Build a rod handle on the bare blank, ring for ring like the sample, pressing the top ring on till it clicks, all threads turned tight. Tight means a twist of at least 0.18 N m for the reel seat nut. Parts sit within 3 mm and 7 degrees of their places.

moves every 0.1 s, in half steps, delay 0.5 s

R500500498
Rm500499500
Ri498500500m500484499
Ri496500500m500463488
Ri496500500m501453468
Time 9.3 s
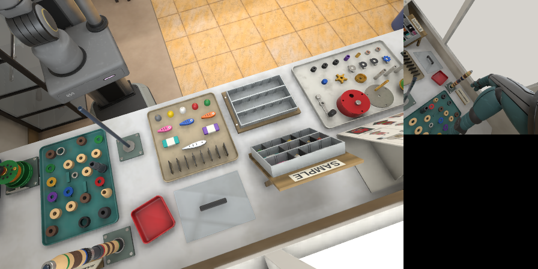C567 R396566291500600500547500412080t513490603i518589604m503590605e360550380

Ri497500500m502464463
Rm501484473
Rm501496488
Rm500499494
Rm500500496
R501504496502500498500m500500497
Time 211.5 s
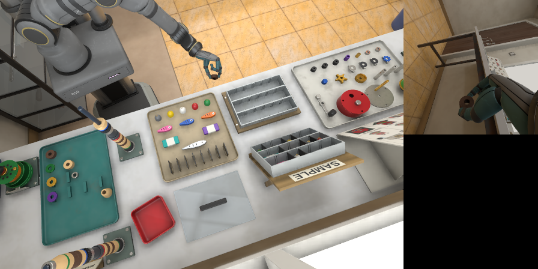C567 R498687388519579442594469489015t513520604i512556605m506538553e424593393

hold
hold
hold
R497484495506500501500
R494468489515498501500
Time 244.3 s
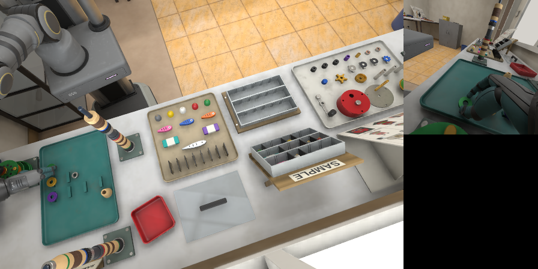C567 R363663283492587549599500516010t513523604i513557605m505536562e364597323

R511442504500504500500t500508498i501493498m500500497
R524424507500512500500t500505499i500496499e520448520
R544408514500522500500t500504499i500497499m500500497
R563398518500530500500t500503499
R578390523500538500500t500502500i500498500m500501498
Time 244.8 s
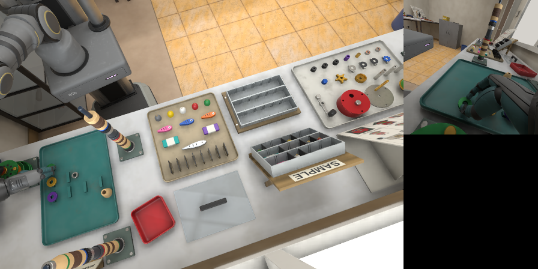C567 R364662283492587549599500516007t513526604i513554605m506536560e364596323

R585384526502540500500t500496501i500503501m500500506
R589382527502544500500t500499501i500502501
R589380529502544498500t500496501m500500503
R591380529500544498500m500500502
R589380529500544498500e513424597
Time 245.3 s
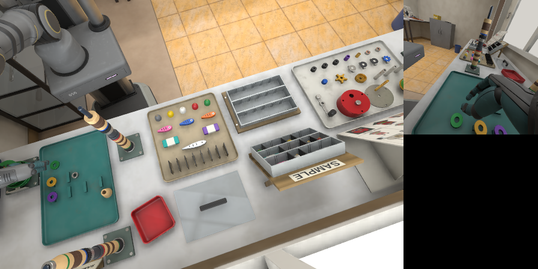C567 R371647285497587549600500505002t513529603i513551604m506537556e368586328

R589380527502544498500
R591380527502544498500
R589380527502544498500
R589382529502542500500
R583394526500544500500
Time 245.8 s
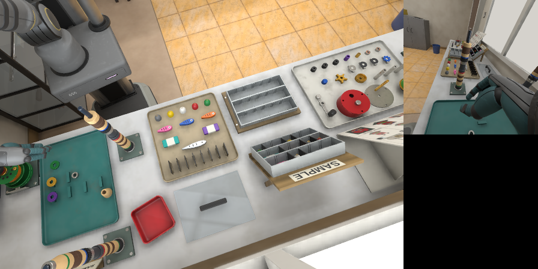C567 R388624291511587548597500476006t513526604i513553605m506536561e373567343

R576412526500542498500
R583434526500532498500
R591454527
R589476525
R573492520
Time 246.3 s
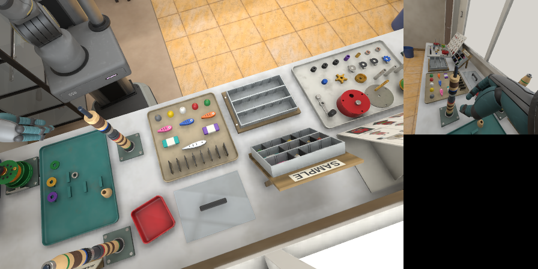C567 R406601296525587543586500449006t513525605i513553605m506536562e372555363

R545500513
hold
hold
hold
hold
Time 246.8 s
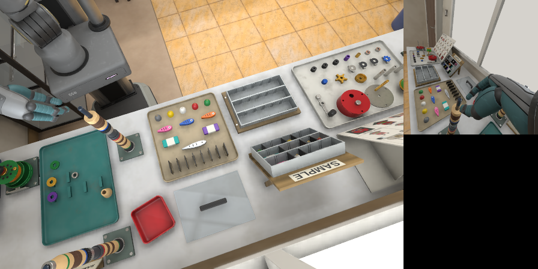C567 R423590301532587538576500436006t513525605i513553605m506536562e367551374

R491496487t500497500i500504500
R479496476t500494500i500506500
R463502467500504500500
R450516465500510500500
R439536471500520500500i499502500
R428558478500532500500
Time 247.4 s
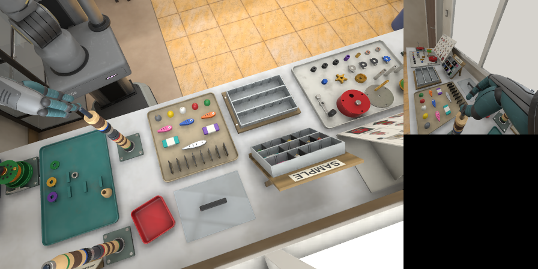C567 R427591302532587538576500436006t513525605i513553605m506536562e368551374

R417576484500540500500
R410590487500546500500
R406596488500548500500
R404600488500548502500
R404600488500548502500
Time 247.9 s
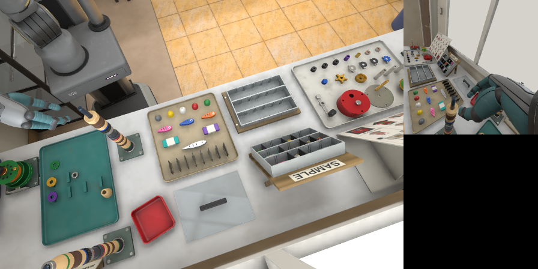C567 R419593297535587536572500431015t513520605i513559605m506536562e368552372

R404600490500550502500
R404600490500550502500
R404600490500550502500
R404600488500550502500
R404602488500550502500
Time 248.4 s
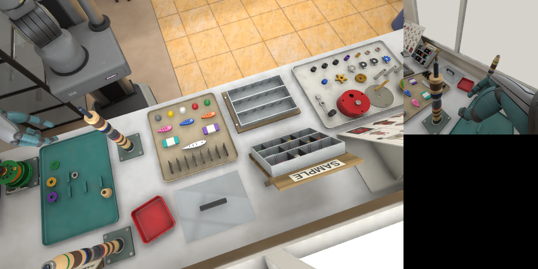C567 R402610294544586524548500413015t513520605i512559605m506536562e360550378

R404602488500550502500
R404602488500550502500
R406598490500548502500
R411592491500546502500e552522420
R425576492500538500500e547524428
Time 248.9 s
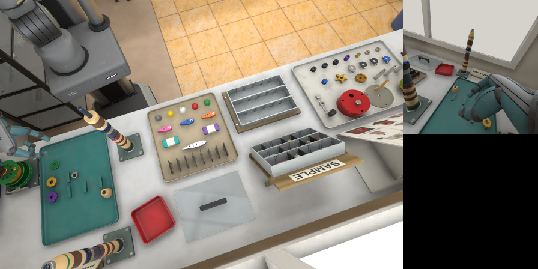C567 R384630291550586508517500402015t513520605i512559605m506536562e358550380

R445556492498528500500
R466532494498518500500
R483516497
hold
hold
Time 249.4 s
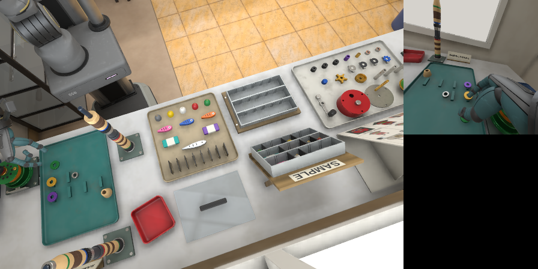C567 R367649289550586493486501401015t513520605i512559605m506536562e365552369

hold
hold
hold
hold
R502498500
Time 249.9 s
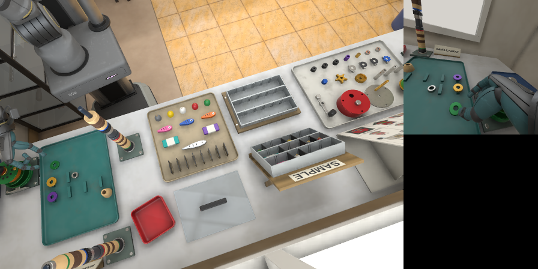C567 R361654288549586488476500403015t513520605i512559605m506536562e370555361

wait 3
R505508497
R513516495
R521530492
R527538491
R521540494
R515534495
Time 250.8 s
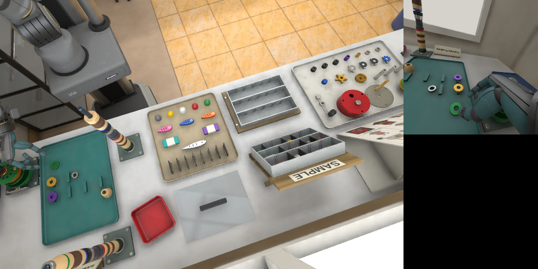C567 R361654288549586487476500403015t513520605i512559605m506536562e369555362

R508524498
Rt500503500i500498500
R500508500t500506500i500496500
hold
Ri500496500
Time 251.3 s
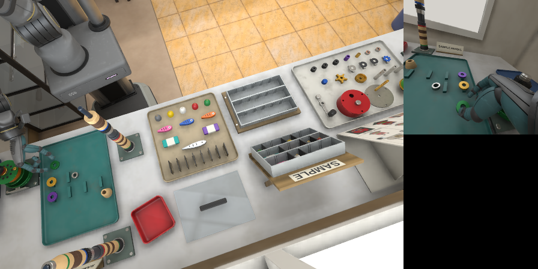C567 R365660287549586488476500403015t513520605i512559605m506536562e374558357

R500502498i501498500
Rt500506498i501494498m500500499
R500500498t500509497i501492498m500500497
R502486500t500509497i501491498
R502468500t500510498i501491498m500500497
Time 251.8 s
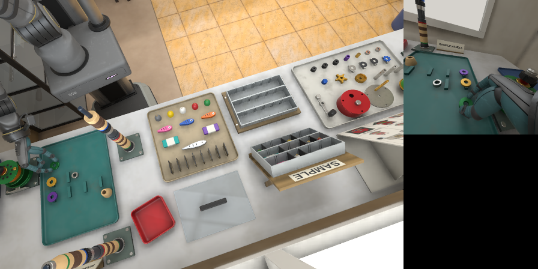C567 R366663287549586487476500403010t513524605i513557605m506536562e376560354

R511446502500496500500t500506499i501494499m500500497
R519430504500490500500t500503499i500497499
R536418507502476500500m500500498
R551412508502466500500m500501498
R564404512500456500500m500501499
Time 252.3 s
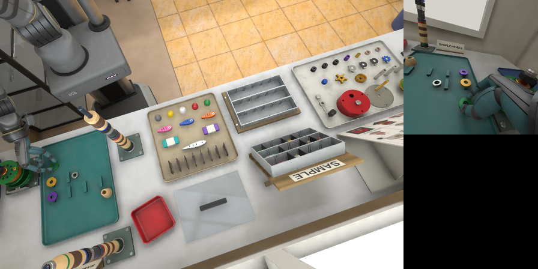C567 R366662287549586488476500403006t513527604i513554605m506536559e375560354

R572398514500452500500t500504499
R576394515500448500500t501505499i501495499
R579392517500448500500t501506499i501494499m500500499
R581392517500448502500t501507498i501493498m500500498
R581390517500448500500t500508498i501492498
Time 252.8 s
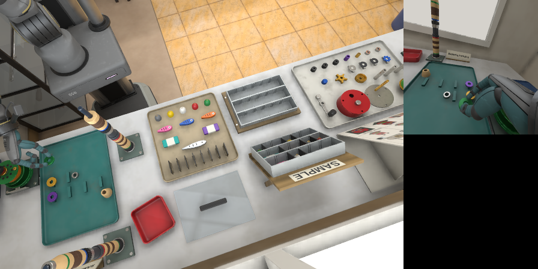C567 R372648288550586494488500401006t513526604i513554605m506537556e368553367

R583392516500448500500t500509497i501491497
R583390516502448500500m500501499
R583392518502448500500
R583392518502448500500
R583394518500448500500
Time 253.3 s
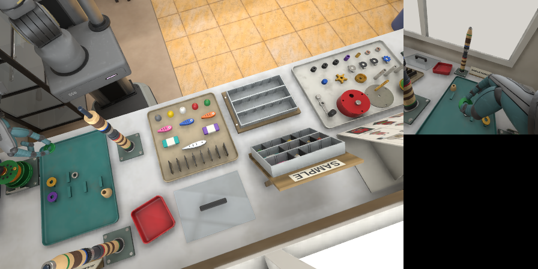C567 R387628292549587510521500402006t513526604i513554605m506537554e358550379

R581398517500448500500
R573414516500450500500
R566432513500456498500
R573452516502468498500
R583466518
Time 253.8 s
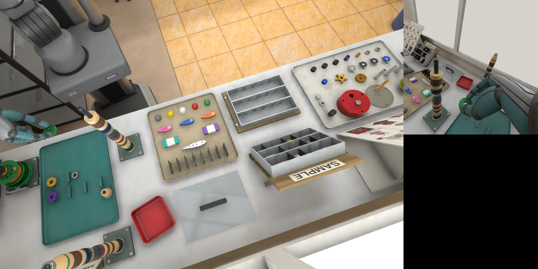C567 R402606296542587527553500415007t513526604i513554605m506538553e358550380

R584480520t501506498i501494498
R571494517t501503499i501497499m500499501
R545500511
Rm499499502
hold
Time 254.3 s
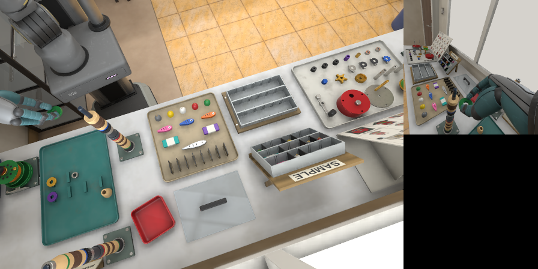C567 R416592299533587538575500434007t513526604i513554605m506538553e366551374

hold
hold
hold
hold
R498500498
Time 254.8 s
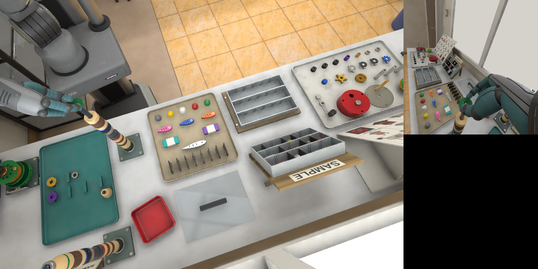C567 R427590302532586539577500436007t513526604i513554605m505537555e368551374

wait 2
R496506499
R496510499
R496516499
R497520496
R498522498
R498528498
R498538498
R500548498
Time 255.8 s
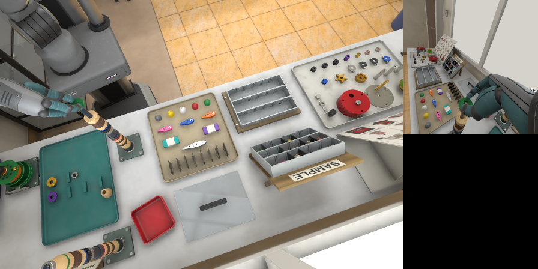C567 R427591302532586539577500436006t513526604i513554605m505537555e368551374

R500550498
R500542500
R500528500
R500516500m500500501
Rt500501500i500499500m500500502
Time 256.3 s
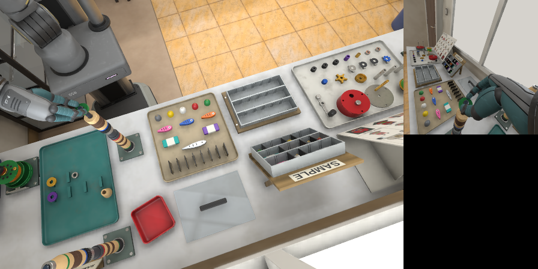C567 R427597302532586539577500436006t513526604i513554605m505537555e368551374

Rt499496500i499503500m500500504
R500500498t499492501i499506501
Rt499491501i499507501
Rt499492500i499506500m500500502
Rt500497500i500503500m500500502
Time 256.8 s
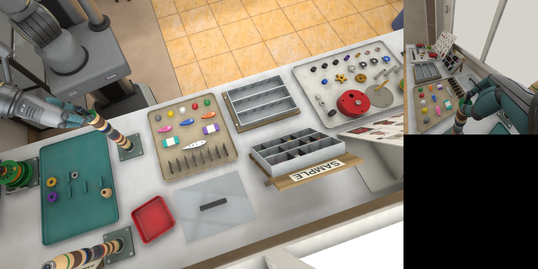C567 R427603302532586539577500436006t513526604i513554605m505537555e369552373

Ri500501500
Ri500499500m500500502
R497500496t500498500i500502500
R489498488t500497500
R479498476m500500501
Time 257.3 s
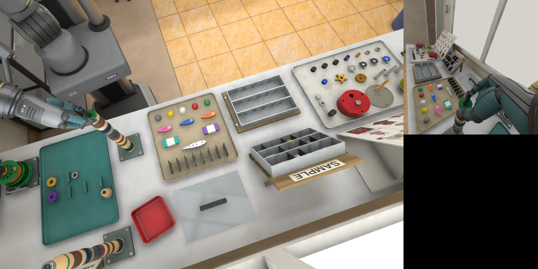C567 R427603302532586539577500436019t512518604i512561605m505537560e369552373

R469508459500506500500i500501500
R463526446500512500500
R465558436500520500500
R466586431498528500500e533518463
R468608429498534500500
R469618427498536500500
R467622427500538500500
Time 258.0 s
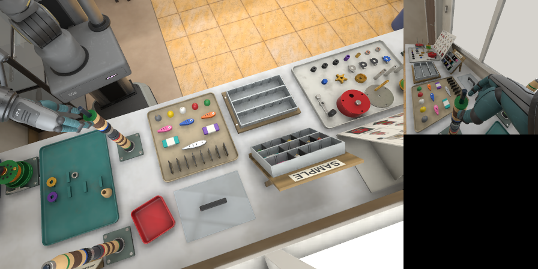C567 R424603299532586538576500435023t512515604i513564606m505537562e370552371

R467624425500538502500
R467624427500538502500
R469624427498538502500
R470622429498538500500
R472616432498536500500
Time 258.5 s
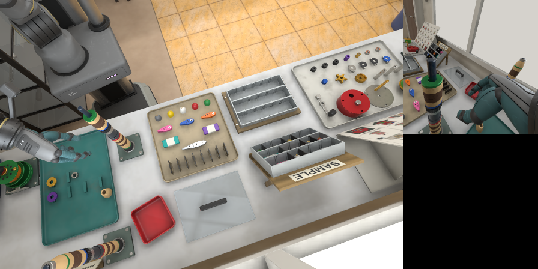C567 R418621285539586531562500422023t512514604i513564606m505537562e377557361

R475594444500530500500
R482570459500522500500
R489540476
R496520489
hold
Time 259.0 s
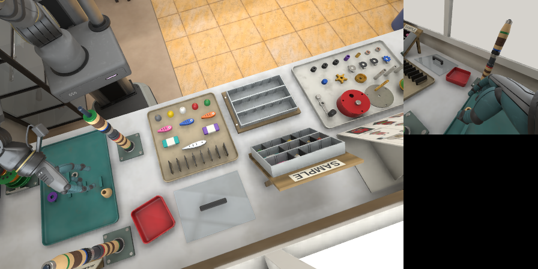C567 R413643272545587522543500410023t512514604i513564606m505537562e382564351

hold
hold
hold
hold
hold
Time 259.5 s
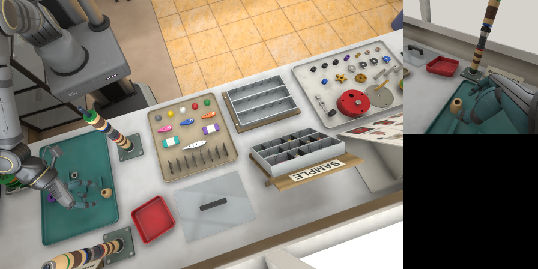C567 R410656264548587515530500405023t512514604i513564606m505537562e384571343

R500498500
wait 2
R507504503e511502502
R513510506
R522520508
R526528507
R522530506
R513528504t500503500i500496500
R507520503t500505500i500494500
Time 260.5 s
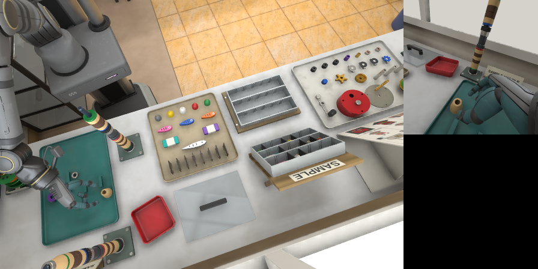C567 R410656264548587515530500404023t512514604i513564606m505537562e384571344

R502512500t500505500i500494500
R500506500t500505500i500494500
Rt500504500i500494500
Rt500504500i500494500
R498498500t500501499i500497499
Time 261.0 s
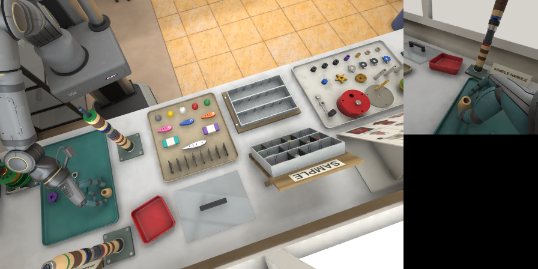C567 R414662265548587515530500405021t512516604i513562606m505537562e387573343

R500486500t501506499i501494498m500500499
R500468500t501510498i502490497m500500497
R503442505500496500500t501512497i502490497
R505418513500492500500i501489497m500500497
R509398527500484500500t501512497m500500497
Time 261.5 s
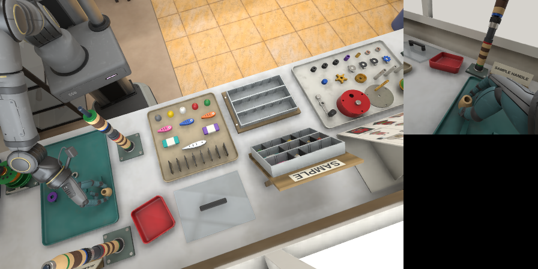C567 R414663265548587515530500405013t513520605i513556606m505537562e387574342

R513384536500476500500
R515374544500472500500m500500497
R518370547500468500500
R516368550500468500500
R518368551502468500500m500500498e476466552
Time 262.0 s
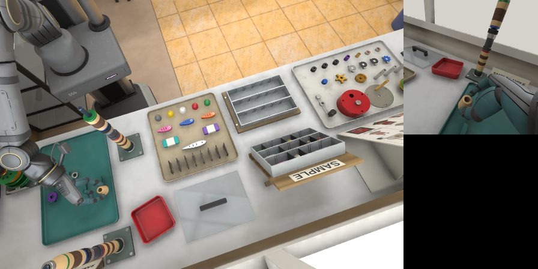C567 R415654266547587516532500405011t513522604i513554605m505537559e386570345

R518368549502468500500
R518368551502466500500
R518368549500466500500m500501498
R518368549500466500500
R518378549500466500500
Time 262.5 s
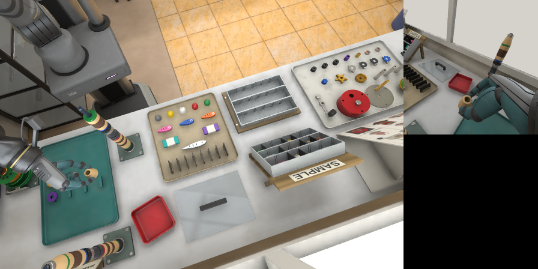C567 R418630275543587524549500413011t513522604i513554605m505537556e381560356

R519390553502466500500
R521416565502474500500
R526440578
R525468577
R521488565t500511498
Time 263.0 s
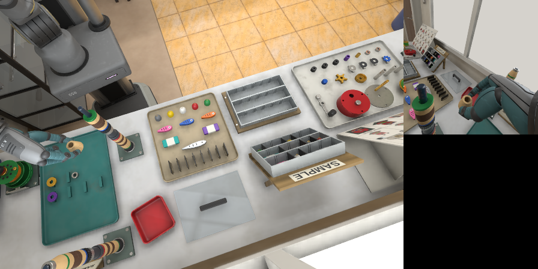C567 R421604285537587533567500426012t513522604i513554605m505538553e376556364

R514498538
R508502519
hold
hold
hold
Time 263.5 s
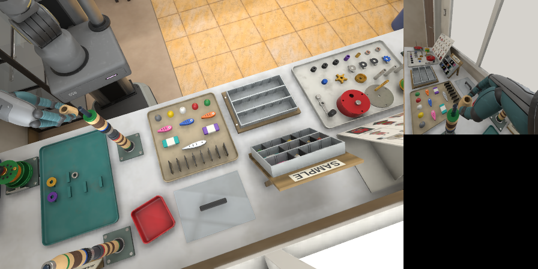C567 R425591299532587538576500435012t513522604i513554605m505538553e371553370

R500506498
R502512498
R502518498
R502524498
R500536498
R498546498
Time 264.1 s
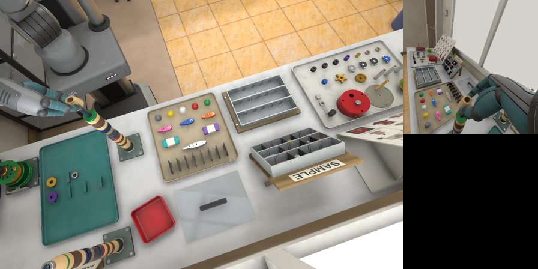C567 R427591302532587538576500435012t513522605i513554605m505538553e368551374

R498548498
R500542500
R500530500
R500518500t500508498i501491498
Rt500503499i500497499
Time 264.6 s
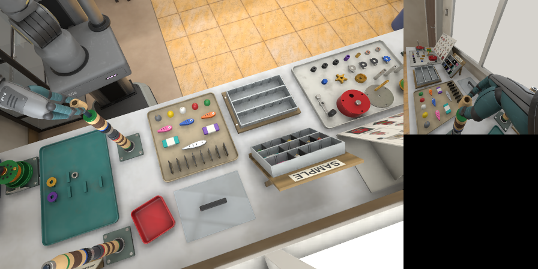C567 R427594302532587538576500435012t512522605i513554605m505538553e368551374

Rt500499500i500501500
R500500498t500499500i500501500
Rt500498500i500501500
Rt500497500i500502500
Rt500494500i500506500m500500501
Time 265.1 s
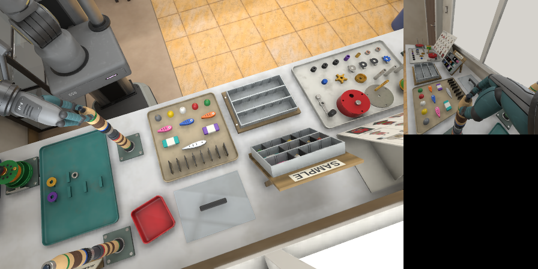C567 R427602302532587538576500436012t512522605i513555605m505538553e369552373

Ri500507500m500499505
Rm500498506
Rm500499506
R498498498t501500500m500500505
R487496488
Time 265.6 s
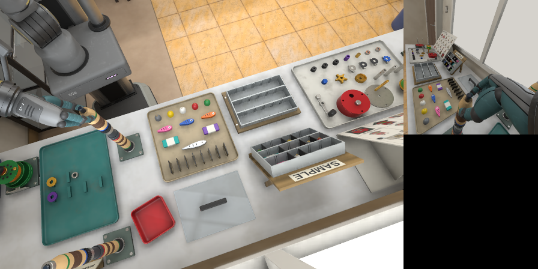C567 R427602302532587538576500436016t512519605i512558606m505538553e369552373

R473496477t500504500i500496500m500500503
R447502472500506500500t501505499i501495499m500500501
R420512475500514500500t500502500i500497500
R394528488500524500500t500502500i500497500
R376542500500530500500t500506499i500494499m500500499
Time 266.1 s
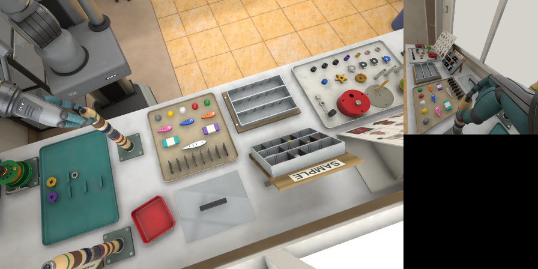C567 R427602302532587538576500436023t512514605i512564606m505536561e369552373

R372562503500534500500t500501500i500500499m500501500
R379576495500534500500t500499500i500502500m500500501
R396596480500532502500m500500501
R413608464500528502500
R433620450500524502500e555518428
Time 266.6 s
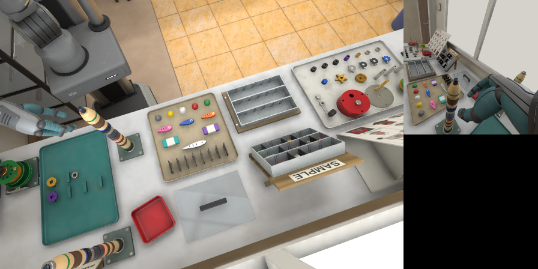C567 R414604298535587536571500430017t513518604i513559605m505536562e367552373

R446626441500522502500e569530407
R455628436498522502500
R457628435498522502500
R459626435498522500500
R461620438500520500500
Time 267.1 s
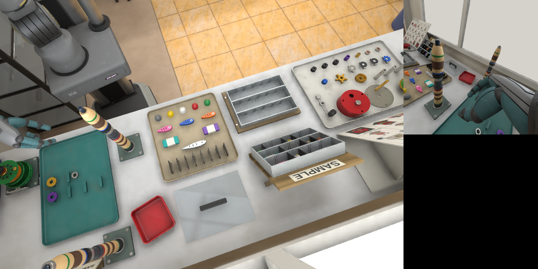C567 R394620295542586528555500416017t513519604i513560605m505536562e362551375

R469600449500516500500
R477576464500512500500
R486546478
hold
hold
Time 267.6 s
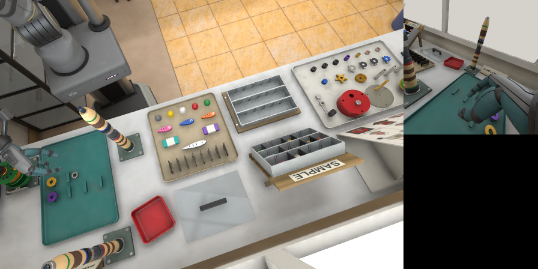C567 R384647282546586521541500409017t513519604i513560605m505536562e375561352

hold
hold
R507504503
R513510504
R522520508
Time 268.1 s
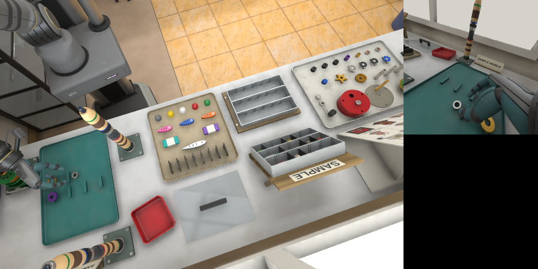C567 R381657277547586519537500407017t513519604i513560605m505536562e376567344

R526528509
R522530508
R513528506t500503500i500498500
R507520503t500505500i500496500
Ri500495500
R500506500t500504500i500495500
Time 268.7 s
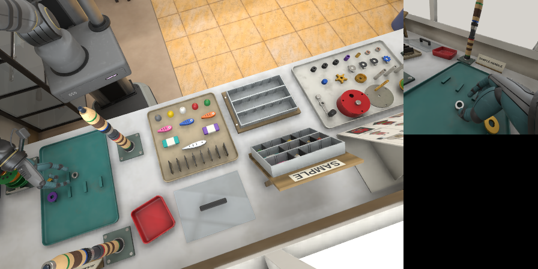C567 R383659277547586518537500407017t513519604i513560605m505536562e376568344

Rt500504500i500495500
Ri500495500
R500500498t499499500i500498500
R500486500t500503499i501496499m500500499
R502468500t500508498i501492497m500500498e503484518
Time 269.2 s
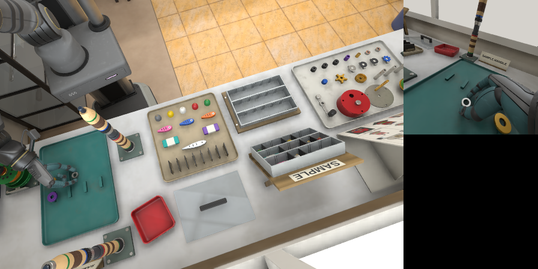C567 R386663278547586518536500407011t513523604i513556605m505536562e377569342

R509440504500496500500t500509497i501492497m500500497e501468536
R520414510500492500500t500506499i500496499m500500497e498458551
R534394520500484500500t500504499i500498499m500500497e493450567
R546382526500478500500m500500497
R555374530500474500500t500505499i501496499
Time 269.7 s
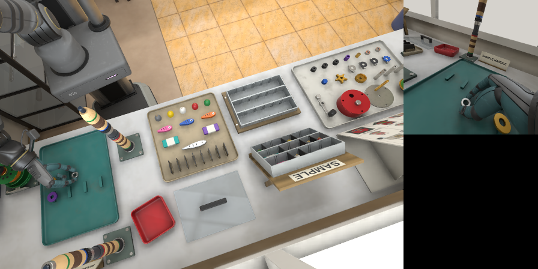C567 R386662278547586518537500407008t513524604i513553605m505536562e377569342

R559372531500474500500t500506499i501494499m500500498
R560372533500474500500t500507498i501493498m500500498
R560370533500474500500t501508498i501492498m500500497
R560372533500472500500t501509497i501491497
R562370533502472500500m500501498
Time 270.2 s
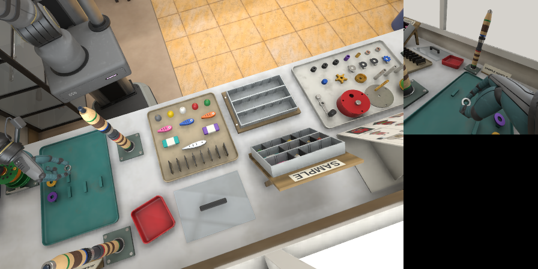C567 R391645281545587522544500410008t513524604i513553605m505537557e377562352

R562372533502472500500t501510497i502490497
R562372533502472500500m500501499
R562378535500470498500
R564388536500470498500
R571412541500476498500
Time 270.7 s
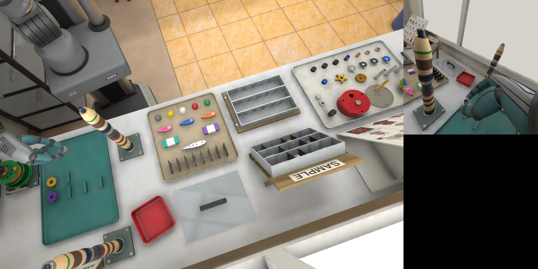C567 R402620288540587529559500419007t513525604i513553605m506537554e371554366

R578440546
R576468542
R560488535
R539498521t500506499i500493499
R518502511t501503499i500496499m500500501
